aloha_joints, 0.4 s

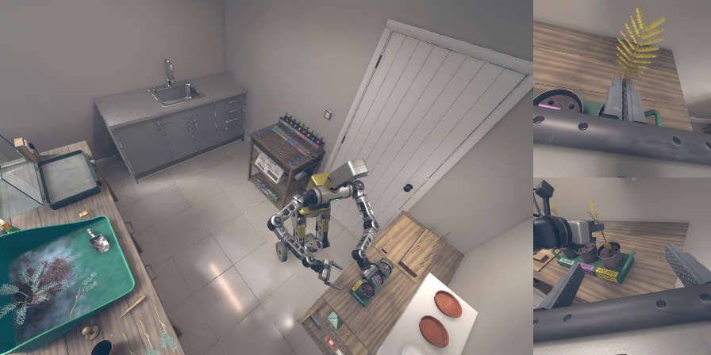R joints 101 66 -113 97 -3 20 -89, 568 -209 187, 61 75 -26, 77 -63 0, 110. L joints 69 1 -70 67 0 -83 -103, 666 26 126, 86 28 -43, 31 -95 -1, 3. Torso joints 386. Base. Camera 805 -892 1475, -62 30 -73, 33 94 11
[1.196, 0.014, -1.227, 1.163, -0.005, -1.449, -1.793, 0.03, 1.767, 1.150, -1.981, 1.691, -0.058, 0.355, -1.549, 1.00, 0.386, 0.000, 0.000, 0.000]

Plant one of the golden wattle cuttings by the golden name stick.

[1.143, 0.012, -1.259, 1.128, -0.043, -1.392, -1.744, 0.06, 1.766, 1.150, -1.980, 1.691, -0.058, 0.355, -1.549, 1.00, 0.386, 0.000, 0.000, 0.000]
